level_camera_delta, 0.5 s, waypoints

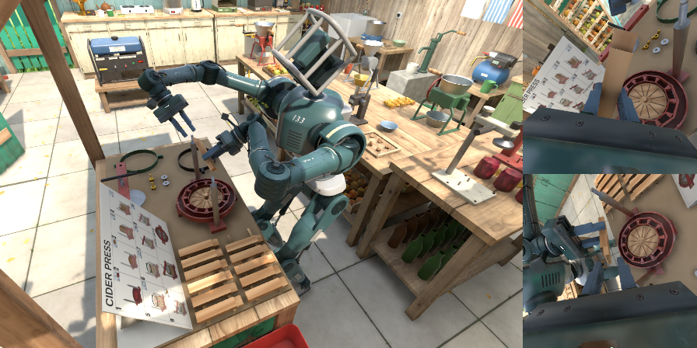R -240 513 847, 59 75 -30, -80 55 -22, 27. L -164 577 779, -80 56 -22, 28 68 68, 29. Base. Camera 846, 3 64 77, 100 -5 0

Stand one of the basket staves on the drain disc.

R527525491501500500500 L500500500500500500491 B500500500
